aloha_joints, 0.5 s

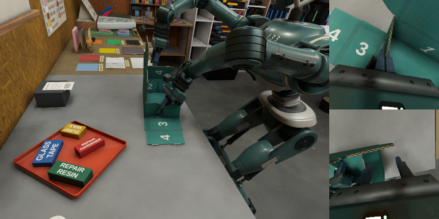R joints 120 28 -122 91 111 -66 49, 529 -134 145, 17 5 -98, 8 -100 -4, 60. L joints 104 17 -124 106 59 -71 118, 505 91 23, 55 18 -82, 31 -95 0, 2. Torso joints 256. Base. Camera 575 746 460, -11 -83 -54, -99 8 9
[1.813, 0.300, -2.160, 1.858, 1.032, -1.239, 2.060, 0.02, 2.098, 0.494, -2.133, 1.584, 1.935, -1.156, 0.851, 0.54, 0.256, 0.000, 0.000, 0.000]

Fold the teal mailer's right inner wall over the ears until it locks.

[1.787, 0.287, -2.179, 1.843, 0.991, -1.230, 2.093, 0.00, 2.003, 0.387, -2.173, 1.604, 1.803, -1.015, 1.017, 0.82, 0.254, 0.000, 0.000, 0.000]
